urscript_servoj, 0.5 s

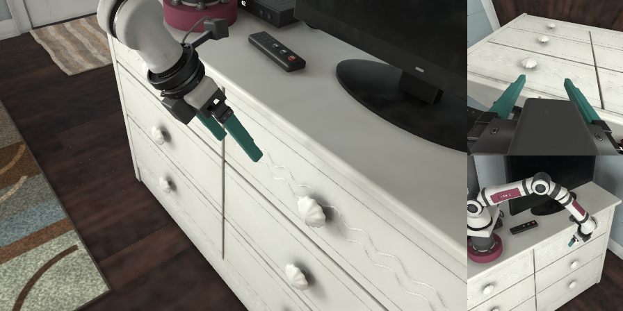R joints -3 63 76 16 68 3, 438 140 217, -20 47 -86, -69 -68 -22, 80. Camera 905 193 613, -74 -9 -67, -13 99 2
servoj([-0.0507, 1.1014, 1.3284, 0.2877, 1.1797, 0.0533])
rq_move(0)

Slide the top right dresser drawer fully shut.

servoj([-0.0492, 1.0970, 1.3223, 0.2777, 1.1928, 0.0556])
